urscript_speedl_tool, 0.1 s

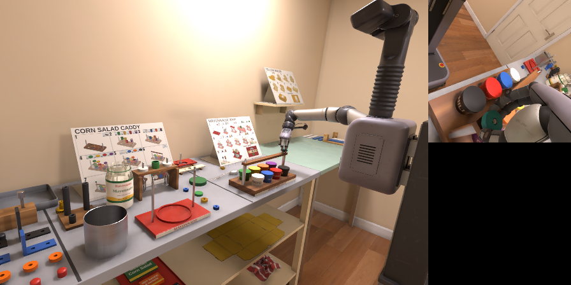R 406 314 1269, 0 100 0, -53 0 -85, 21, tips 13 22 104, 21 55 105, 5 56 105, -8 34 51. Base. Camera 1317, 1 23 97, 100 -6 0

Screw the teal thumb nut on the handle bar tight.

speedl(in_tool([0.004, -0.002, -0.002, 0.02, 0.01, 1.90]), a=5)
rq_move(235)
set_thumb([-0.010, -0.031, 0.011])
set_index([-0.002, 0.009, 0.001])
set_middle([0.003, 0.018, 0.002])
set_ring([0.000, 0.000, -0.010])
set_base([0.000, 0.000, 0.00])
